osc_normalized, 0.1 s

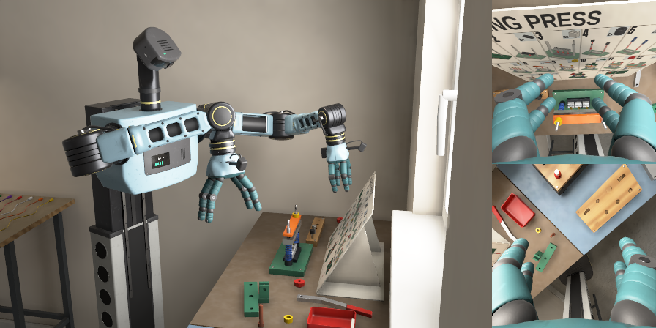R 513 -198 1133, 16 -6 -98, -34 -94 0, 112, tips 19 -66 131, 19 66 131, -19 66 131, -19 -66 131. L 513 361 1050, 16 6 -99, 34 -94 0, 51, tips 19 34 131, 19 -34 131, -19 -34 131, -19 33 131. Base. Camera 1299 -1157 1581, -59 77 -26, 80 60 -2

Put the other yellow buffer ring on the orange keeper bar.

[-0.001, -0.006, -0.054, 0.000, 0.000, 0.000, -1.00, 0.000, 0.000, 0.000, 0.000, 0.000, 0.000, 0.000, 0.000, 0.000, 0.000, 0.000, 0.000, -0.001, 0.000, -0.054, 0.000, 0.000, 0.000, 0.09, 0.000, 0.000, 0.000, 0.000, 0.000, 0.000, 0.000, 0.000, 0.000, 0.000, 0.000, 0.000, 0.000, 0.000, 0.000]
